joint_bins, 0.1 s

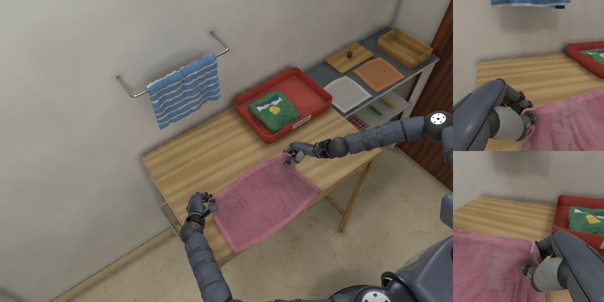R joints 89 22 -114 81 40 -19 111, 660 35 892, 4 62 -79, 99 5 10, 0, tips 18 52 119, 22 63 127, 4 56 124, -13 53 122, -28 55 110. L joints 73 61 -88 68 137 -31 -12, 665 359 906, 12 -63 -77, -99 -5 -11, 0, tips 19 -49 121, 21 -59 126, 4 -51 123, -13 -50 122, -27 -52 109. Torso joints 668. Base. Camera 49 549 2099, 53 -24 -81, -50 -86 -8

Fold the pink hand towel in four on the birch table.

120 133 138 136 111 120 132 0 128 128 128 128 128 128 128 128 128 128 128 128 128 128 128 122 134 133 138 131 136 121 1 128 128 128 128 128 128 128 128 128 128 128 128 128 128 128 128 128 128 128
